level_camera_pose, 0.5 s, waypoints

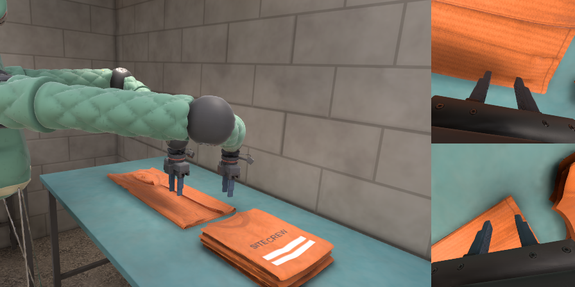R 74 461 1172, 0 100 0, 37 0 -93, 43. L -131 452 1131, 0 100 0, 66 0 -75, 43. Base. Camera 1343, 1 22 98, 100 -6 0
R519615543500600500537500407043 L467613533500600500566500425043 B500500500

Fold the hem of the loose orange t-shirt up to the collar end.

R518622542500600500562500421043 L476621511500600500566500425043
